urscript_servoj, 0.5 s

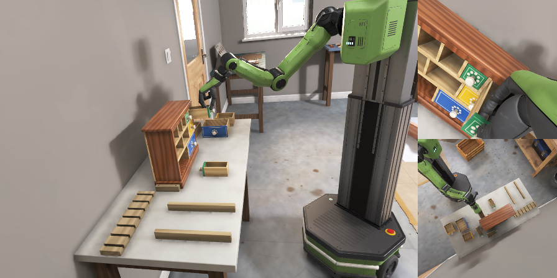R joints 37 21 85 -88 30, 640 -363 250, 4 0 -100, 80 -60 3, 2, tips 16 38 124, 23 55 126, 6 55 125, -10 40 59. Torso joints 785. Base. Camera 1250 708 663, -44 -79 -42, -84 52 -11
servoj([0.6488, 0.3694, 1.4798, -1.5395, 0.5205])
rq_move(249)
set_thumb([0.016, 0.038, 0.124])
set_index([0.023, 0.055, 0.126])
set_middle([0.006, 0.055, 0.125])
set_ring([-0.010, 0.040, 0.059])
set_torso([0.785])
set_base([0.000, 0.000, 0.0000])

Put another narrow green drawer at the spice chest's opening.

servoj([0.6406, 0.3740, 1.4635, -1.4811, 0.5135])
rq_move(255)
set_thumb([0.020, 0.061, 0.114])
set_index([0.021, 0.043, 0.121])
set_middle([0.005, 0.044, 0.120])
set_base([0.000, 0.000, 0.0003])
